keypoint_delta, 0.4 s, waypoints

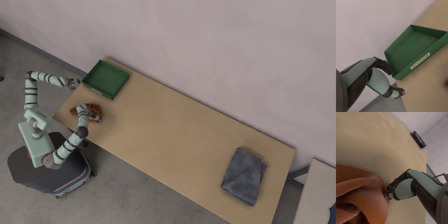R -586 1925 853, -5 100 2, 94 5 -33, 0, tips 13 31 106, 18 43 106, 4 45 107. L -753 1741 1101, 0 100 -1, -40 -1 -92, 50, tips 13 -8 104, 18 -70 105, 4 -71 105. Base. Camera 2741, 2 90 44, 100 -2 0

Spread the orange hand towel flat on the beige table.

R506486502507501496499500500t504536481i498478488m501486492 L502506500504500510496499490t500494500i500504500m500503500 B500500500
